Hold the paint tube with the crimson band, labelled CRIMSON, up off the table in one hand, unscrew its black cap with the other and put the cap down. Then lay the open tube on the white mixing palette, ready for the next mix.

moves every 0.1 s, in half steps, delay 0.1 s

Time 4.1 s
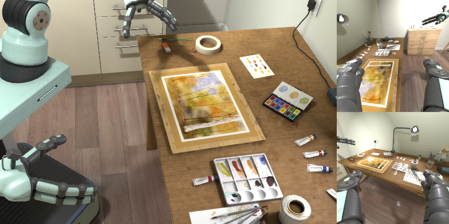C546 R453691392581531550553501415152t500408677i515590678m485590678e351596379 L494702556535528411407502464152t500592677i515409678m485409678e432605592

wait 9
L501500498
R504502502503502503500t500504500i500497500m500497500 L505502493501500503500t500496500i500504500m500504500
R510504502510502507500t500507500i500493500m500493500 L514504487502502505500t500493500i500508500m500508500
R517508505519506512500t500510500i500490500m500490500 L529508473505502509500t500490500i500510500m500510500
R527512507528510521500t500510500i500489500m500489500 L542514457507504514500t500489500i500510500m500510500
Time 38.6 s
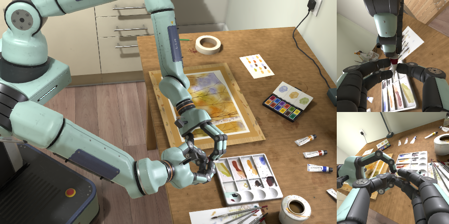C546 R538731430563550559551530420008t500486677i515521678m485513680e420646393 L547740436545539419433574499007t500518659i515487660m485489660e488646544

R496500505442452442500e491508476
R496500505440452442500
R494502504438452441500
R495502502438450441500
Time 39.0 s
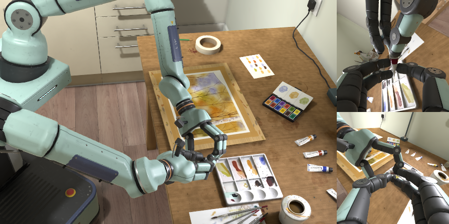C546 R537731431563550559577471443008t500486677i515521678m485513680e418648387 L547740436545539419433574499007t500518659i515487660m485489659e489646544

R495504502437448440500
R495504502435448439500
R495504502436448437500
R496504500434446437500
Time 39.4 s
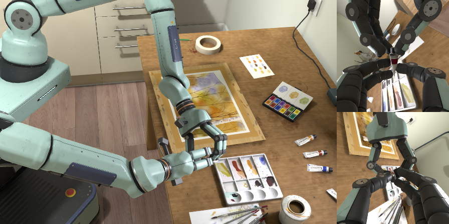C546 R536731432563550559564423497008t500486677i515521678m485513680e415653380 L547740436545539419433574499007t500518659i515487660m485489659e489646544

R496506498432444436500
R497506497429444432500
R500506496427442432500
R500506496427442432500
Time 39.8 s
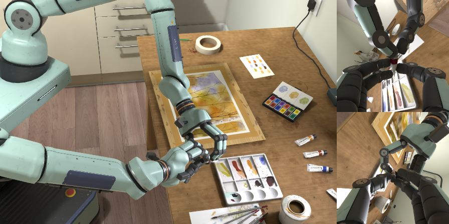C546 R535733431563550559512418556008t500486677i515521678m485513680e413659375 L547740436545539419433574498007t500518659i515487660m485489659e489646544

R500504496427442432500
R500504496436448437500
R501502494450460450500
R500500496468474469500e493528486
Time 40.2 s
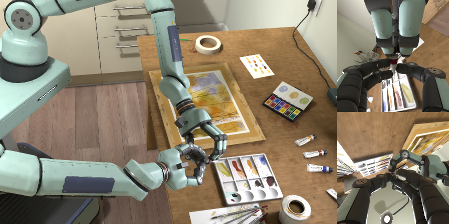C546 R535734430563550560454462580008t500486677i515521678m485513680e411666371 L547740436545539419433574499007t500518658i515487660m485489660e489646544

R497498497486488487500
R497496497
hold
hold
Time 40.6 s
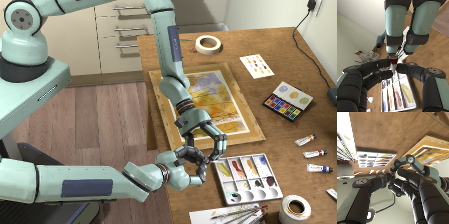C546 R535733429563550560444475579008t500486677i515521678m485513680e410668369 L547740436545539419433574499007t500518658i515487660m485489660e489646544

hold
R497496497 L503500499501498503500
R491494492 L507500499500494509500
R482488486500502500500 L517500496499490517500
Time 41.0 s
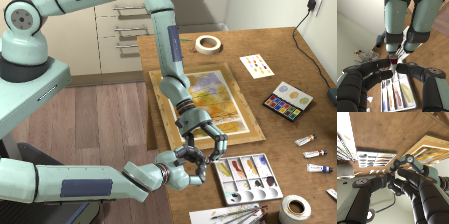C546 R534733428563550560444475579008t500486677i515521678m485513680e409667369 L548740436545540420431572497007t500518658i515487660m485489660e488645543

R477484482502504501500 L526502496500486526500
R476482485506508507500 L535504495500482535500t500495498i500504498m500504497
R477486492510516511500 L540504493500476541500
R483494508514526517500 L544504493499472543500
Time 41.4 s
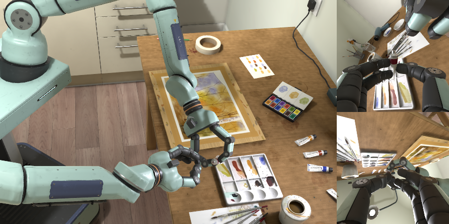C546 R529729425565551556454468583008t500486677i515521678m485513680e404661365 L556741435544552427415550485007t500518658i515486660m485490659e489646542

R491504520518534523500 L544504495501470544500
R499508532524540526500 L541504496501468544500
R501512538526544526500 L538504497501466544500
R501516538527546527500 L534504497501464542500
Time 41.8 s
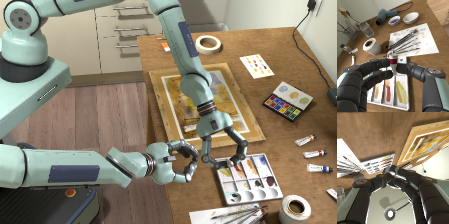C546 R529731431570554547482450585008t500486677i515521678m485513680e407652370 L563743434541564436409525466007t500518658i515486660m485490659e489646535

R501514538528548525500 L533504499502462540500
R502516536528548525500 L530504502503462538500
R503516534531548524500 L527504503504460537500
R504516532532548522500 L522504505505458535500
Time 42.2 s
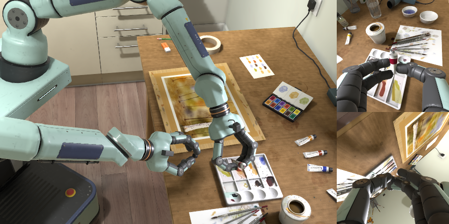C546 R529734438574558534521432571008t500486677i515521678m485513680e412644381 L570744435537577447418500442007t500518658i515486660m485490659e488644522

R503518529532548522500 L517504505505458533500
R503516528534546521500 L514504508506456531500
R504516526534546521500e521502533 L512504512507454529500
R505518519535548520500e519508528 L508504512507454529500
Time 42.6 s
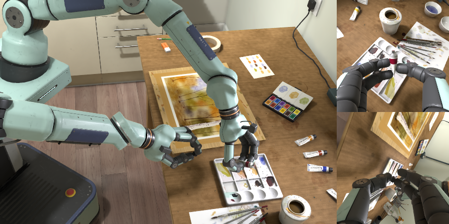C546 R530738444574563523552424540008t500486677i515521678m485513680e417643389 L573745437532586461443485419007t500518658i515486660m485490659e485644508

R504518517535548520500e518510525 L504506515506454527500
R503520514538546518500e514514517 L503506519507452525500
R505518509540546519500e512516512 L499506517509452524500
R504520500540544517500e511518509 L497506516511452520500
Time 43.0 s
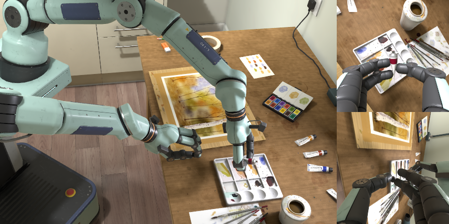C546 R531743446572568516569428497008t500486677i515521678m485513680e420646393 L573747441526594475477481404007t500518658i515486660m485490659e483648498

R504522495540544517500e507518503 L497506516510454517500
R504522491540544517500e505520498 L497506516509460515500
R505522485540542517500e504520495 L496504514508468512500
R504524480540542517500e503522493 L496504509505478509500
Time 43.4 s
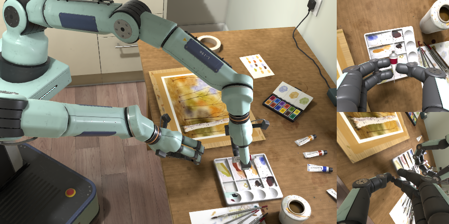C546 R532748444567573515569447450008t500486677i515521678m485513680e422650393 L572748445520597489511487401007t500518658i515486660m485490659e482655491

R505524478538540518500e502524490 L498502506505488504500
R505528478532534516500e502526490
R502532479528528512500e505526493 L500500500500498500500
R502534486518518508500e504526495
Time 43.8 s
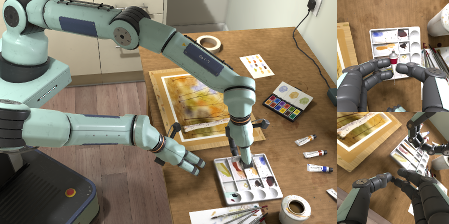C546 R533754439563576517558469425008t500486677i515521678m485513680e422655391 L572748445519598491515488402007t500518658i515486660m485490659e482657490

R501532494509510504500e505526498
R499530497
R501522498 Li500505498m500503499
R501516498500500500500
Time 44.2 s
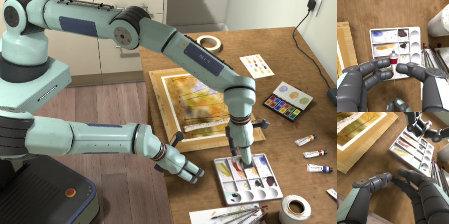C546 R533760439562577517556471423008t500486677i515521678m485513680e423660391 L572748445519598491515488402007t500518658i515486660m485490659e482657490

R500510500
hold
R498502499
Rt500499500m500495497
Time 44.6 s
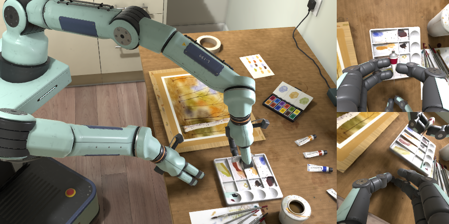C546 R533761439562576517556471423008t500486677i515521678m485513680e423661391 L572748445519598491515488402007t500518658i515486660m485489659e482657490

Rm500493496
Rt500499499m500492496
Rt500502499m500489495
Rm500491497
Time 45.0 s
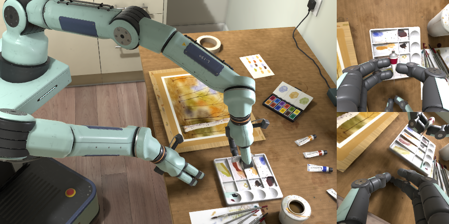C546 R533761439562576517556471423010t500483677i515521678m485512678e423661391 L572748445519598491515488402007t500518658i515486660m485489659e482657490

R499500502t500501500m500498499
Rm500501500
R501498503t500499500i500501500m500502500
R500496500i500502500m500501500
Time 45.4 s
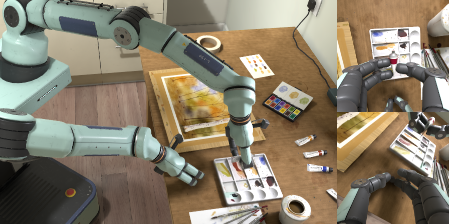C546 R533761439562577517556471423012t500483677i515521678m485514679e423661391 L572748445519598491515488402007t500518658i515486660m485489659e482657490

R500494500t500498500m500501500
R498490499t500497500i500504500m500503500
R496484498t500492500i500507500m500509500 L500502500
R491478496t500490500i500510501m500512500 L499506502
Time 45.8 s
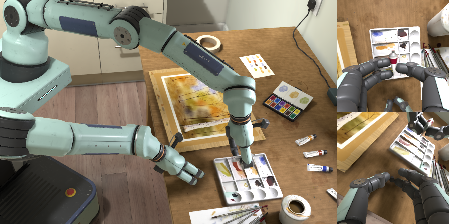C546 R532759439562577517556471423019t500480677i515525678m485517679e423659391 L572749445519598491515488402007t500518658i515486660m485489659e482657490

R481468494502500496500t500491499i500509500 L499512502
R471458492502500494500i500505500 L500518500
R457448488504500491500t500498500i500501500e458472445 L500526500
R444444484503500488500i500499500e445482426 L500532500
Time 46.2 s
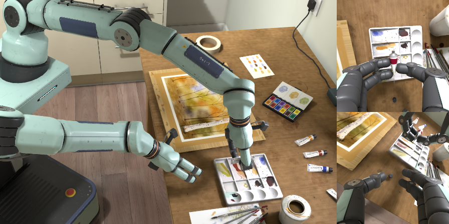C546 R526751437565574518555470422036t500471676i515533678m485527679e417653384 L572752445519598491515488402007t500518658i515486660m485489659e483659490

R434438482504500486500i500498500e434486417 L500536500
R429432482505500483500i500497500e427492416 L500532500
R429432482505498483500i500497500e424498419 L500530500
R432436481505498485500i500497500 L500524500
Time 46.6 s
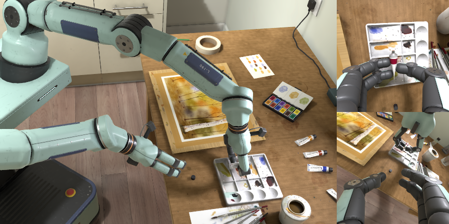C546 R512737433573565520551466421035t500471677i515530678m485527679e403651366 L572760445519598491515488402007t500518658i515486660m485489659e483664489

R442446484504500486500 L501518498
R453458488505500489500 L498514499
R469472491503500493500i500499500 L500510500
R481484494502498494500 L500506500
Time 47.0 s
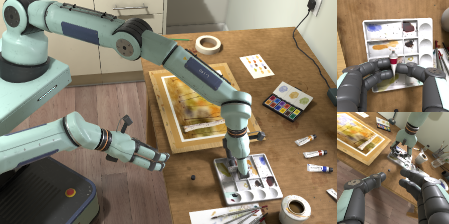C546 R502727430579558521548464420034t500471677i515528678m485527679e391650357 L572763445519598491515488402007t500518658i515486660m485489659e483666489

R492494499 L500504500
hold
hold
hold
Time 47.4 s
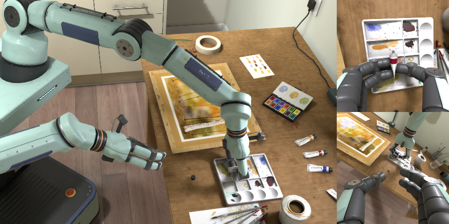C546 R501726430579557522549464420034t500471677i515528678m485527679e390651356 L572763445519598491515488402007t500518658i515486661m485489659e484667489

L500502500
hold
Lt500497499i500504498m500502499
Lt500499500i500502499m500501500
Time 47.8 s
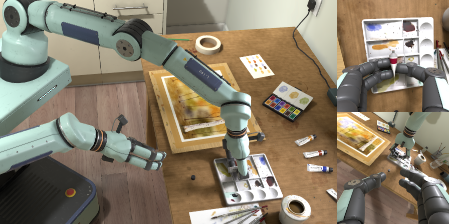C546 R501726430579557522549464420034t500471677i515528678m485527679e390651356 L572763445519598491515488402007t500518658i515486661m485489659e484667489

L500498500t500501500i500499500m500499500
hold
L502498501t500501500i500499500m500499500
L500496500i500499500m500499500
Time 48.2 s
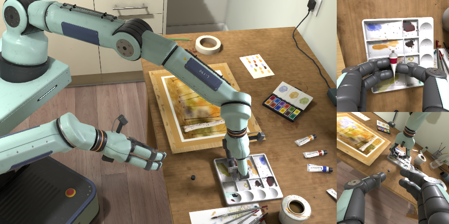C546 R501726430579557522549464420034t500471677i515528678m485527679e390651356 L572763445519598491515488402010t500519659i515485661m485488659e484667489

Lt500503499i500497499m500496500
L500494500t500507499i500493499m500491500
L500492500t500510500i500490499m500488500
L500484500t500511502i500489500m500486501
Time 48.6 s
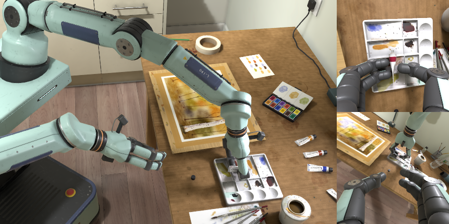C546 R501726430579557522549464420034t500471677i515528678m485527679e390651356 L572762445519598491515488402022t500525658i515479660m485481659e483666489

L497476501t500508501i500491500m500489501
L495462502499500497500t500504500i500494500
L489450504497500492500t500501500m500496500
L483444508496500489500t500500499
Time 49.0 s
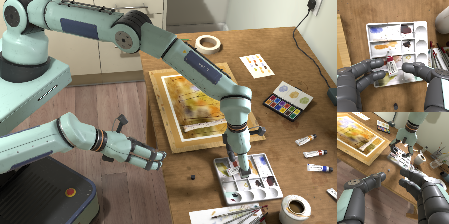C546 R501726430579557522549464420034t500471677i515528678m485527679e390651356 L571753446523597489514486402040t500533659i515470660m485470660e482655490

L477442512494500489500
L476440511492500488500
L472434514492500483500
L469426517493500482500e458398532
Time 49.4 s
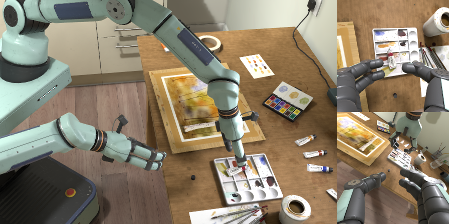C546 R501726430579557522549464420034t500471677i515528678m485527679e390651356 L566740449533593484512479403040t500532658i515469660m485469660e476633495

L467424516493500482500
L468430514492500483500
L476446511493500486500
L486464507495500491500
